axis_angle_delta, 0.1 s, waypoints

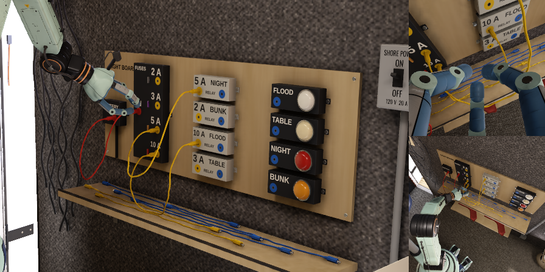R 481 210 334, 83 -8 -54, -41 -75 -52, 14, tips 0 -15 147, 13 8 146, -13 8 147. Base. Camera -320 -1475 583, 52 84 -18, 85 -52 2

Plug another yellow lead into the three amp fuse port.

position: -5.0 7.4 -8.1; rotation: 0.11 0.66 0.74 24.2; gripper: 0.0; thumb: 0.0 0.9 0.0; index: -0.7 -0.5 0.0; middle: 0.8 -0.5 0.0
base: 0.0 -0.1 0.0
